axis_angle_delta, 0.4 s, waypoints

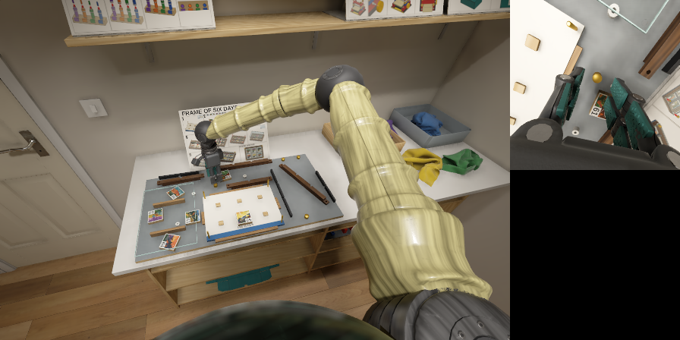R 833 -151 938, 0 0 -100, 100 4 0, 42. Base. Head -24 44. Camera 125 -34 1649, 66 -29 -70, -41 -91 0

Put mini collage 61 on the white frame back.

position: 4.5 1.0 -1.9; rotation: 0.02 -0.04 -1.00 12.1
head: 0.1 0.0
